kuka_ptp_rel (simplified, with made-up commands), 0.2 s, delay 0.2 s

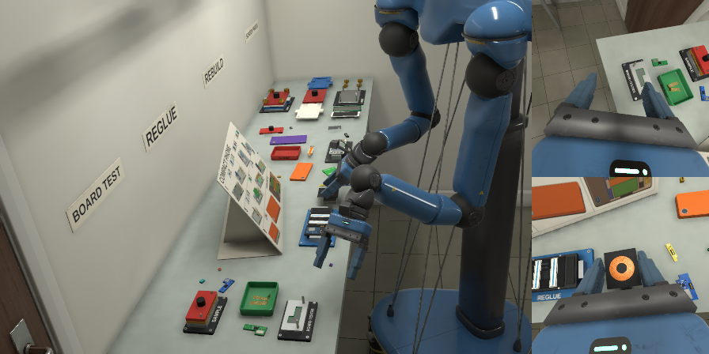R joints -30 -34 136 -38 -77 -122, 344 -217 48, 63 -33 -71, -46 -89 0, 59. L joints -2 2 125 -25 -88 -151, 533 296 141, 58 41 -71, 58 -82 0, 80. Torso joints 635. Base. Camera 899 1255 937, -21 -86 -46, -95 29 -12

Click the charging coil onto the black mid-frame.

R: PTP_REL {A1 -1.83, A2 2.51, A3 3.02, A4 -0.45, A5 -5.89, A6 -1.49}
R: GRIP(56.9)
L: PTP_REL {A1 0.01, A2 0.04, A3 -0.06, A4 0.01, A5 0.01, A6 -0.01}
